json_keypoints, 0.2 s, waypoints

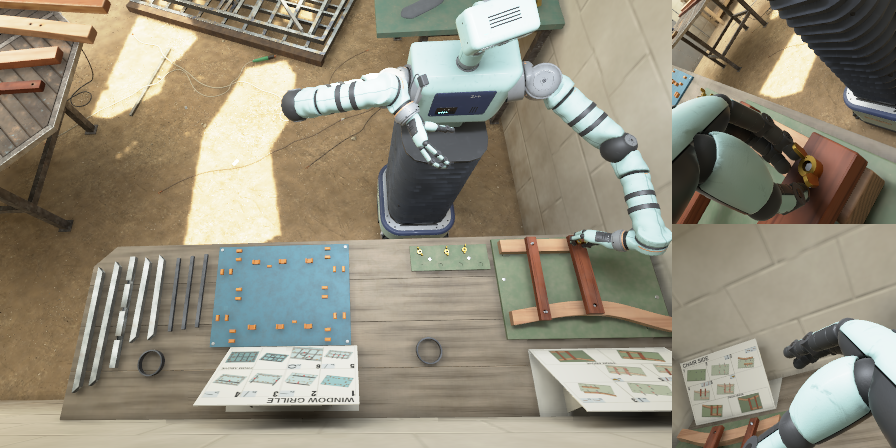R 377 -117 1336, 23 91 -34, 97 -25 -1, 81, tips 13 -10 103, 18 89 104, 3 90 105. L 511 388 936, 0 -1 -100, 38 93 -1, 16, tips 9 -26 104, 19 -56 105, 5 -54 105. Base. Camera 879 -360 2136, -36 -4 -93, 1 100 -5
{"right": {"points": [349.0, -226.4, 1377.5, 327.8, -104.7, 1336.5, 425.2, -129.6, 1335.8], "thumb": [12.6, -10.4, 103.3], "index": [17.8, 89.0, 104.3], "middle": [3.4, 89.6, 105.3]}, "left": {"points": [510.9, 389.0, 1055.9, 517.9, 404.4, 935.8, 504.4, 371.4, 936.1], "thumb": [9.2, -26.4, 103.8], "index": [19.4, -55.6, 105.4], "middle": [5.3, -54.0, 105.2]}, "base": [0.0, 0.0, 0.000]}

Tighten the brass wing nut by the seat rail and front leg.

{"right": {"points": [348.0, -225.8, 1377.9, 326.8, -104.2, 1336.8, 424.3, -129.0, 1336.2], "thumb": [12.6, -10.3, 103.3]}, "left": {"points": [509.9, 390.2, 1056.5, 515.3, 404.7, 936.5, 504.2, 375.6, 936.5], "thumb": [13.2, -31.4, 102.8], "index": [19.4, -52.6, 104.4], "middle": [5.3, -51.0, 104.2]}, "base": [-0.1, 0.2, 0.000]}
